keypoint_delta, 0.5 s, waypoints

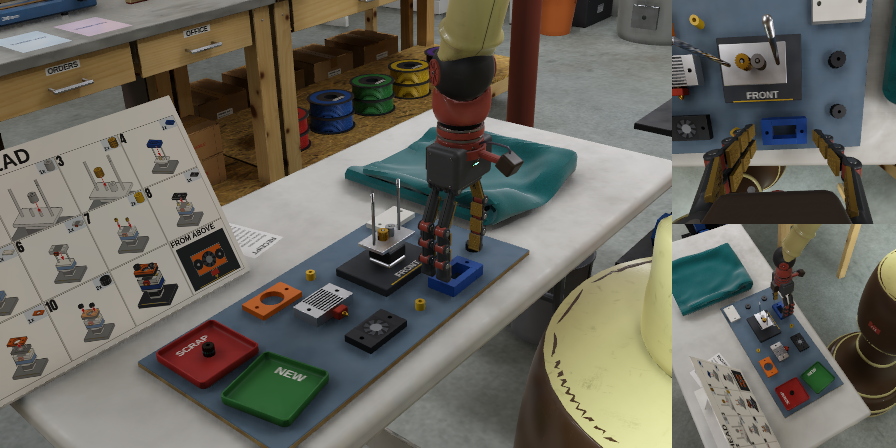R 145 574 964, -1 100 0, 67 1 74, 90. Camera 631, -3 47 88, 100 6 0

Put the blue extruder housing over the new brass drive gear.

R500526500
